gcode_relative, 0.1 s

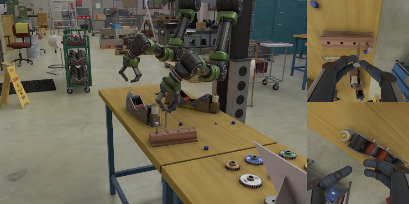R 588 51 186, 5 0 -100, -66 75 -3, 23, tips 0 -21 129, 12 20 131, -12 20 131. L 555 482 162, 5 -25 -97, 99 -14 9, 9, tips 0 13 145, 12 -12 147, -12 -14 146. Base. Camera 1073 1641 595, -35 -89 -30, -93 37 0

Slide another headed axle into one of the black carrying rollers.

T1 G91 G1 X1.9 Y5.2 Z4.6 A0.0 B-0.2 C0.7 S23.2
T2 G91 G1 X-0.9 Y-2.7 Z1.7 A3.7 B-1.5 C-1.1 S0.0
